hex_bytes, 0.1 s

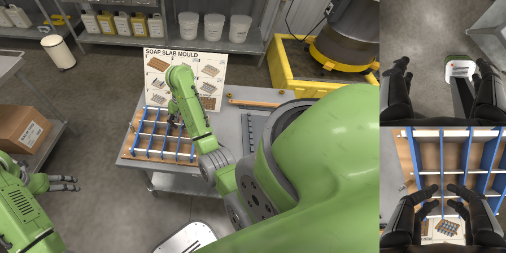R -42 648 466, -4 100 -1, -99 -4 10, 15, tips 18 -15 147, 18 16 146, -18 16 146, -18 -15 147. L -467 643 153, 0 100 0, 84 0 55, 126, tips 18 74 147, 18 -74 147, -18 -74 147, -18 74 147. Base. Head -33 55. Camera 771, 0 82 57, 100 0 0

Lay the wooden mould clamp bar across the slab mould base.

80280E801800800800E1180080080080080080080080080080080080080A7F080A8008008000008008008008008008008008008008008008007CF7C8820800800
